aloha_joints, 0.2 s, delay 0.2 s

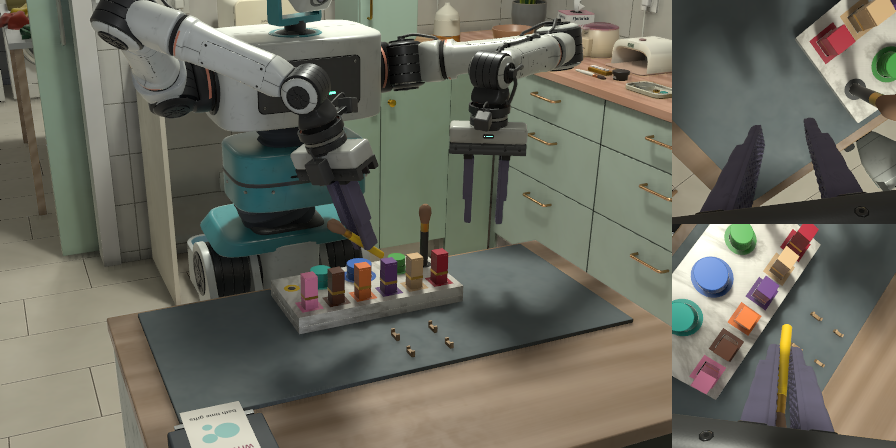R joints 128 23 -129 94 -45 52 111, 493 -44 163, 8 32 -94, 88 42 22, 10. L joints 106 53 -98 114 101 -91 30, 411 224 132, 0 0 -100, -50 -86 0, 43. Torso joints 306. Base. Camera 1631 -549 698, -86 35 -38, 38 93 -1
[1.846, 0.922, -1.702, 1.991, 1.757, -1.582, 0.530, 0.33, 2.235, 0.395, -2.243, 1.647, -0.788, 0.907, 1.938, 0.08, 0.306, 0.000, 0.000, 0.000]

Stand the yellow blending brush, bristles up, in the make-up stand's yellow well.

[1.848, 0.920, -1.700, 1.989, 1.759, -1.585, 0.531, 0.33, 2.367, 0.360, -2.251, 1.858, -1.005, 0.948, 2.062, 0.01, 0.304, 0.000, 0.000, 0.000]
